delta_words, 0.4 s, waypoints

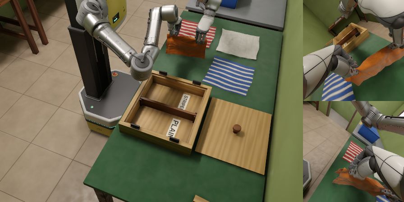R 135 924 1276, 1 100 2, 43 -2 90, 0, tips 17 43 134, 25 57 136, 6 56 135, -11 52 132. L 282 924 1205, -1 100 -1, 43 1 90, 0, tips 17 -40 135, 25 -54 135, 6 -54 137, -11 -52 131. Base. Camera 1064, 1 77 63, 100 -1 0

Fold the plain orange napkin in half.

R up 1 tipaway 0 open 1t501509497i499495498m500498499r500500500 L up 1 tipaway 0t502486495i498508498m500506497r500500500 B500500500
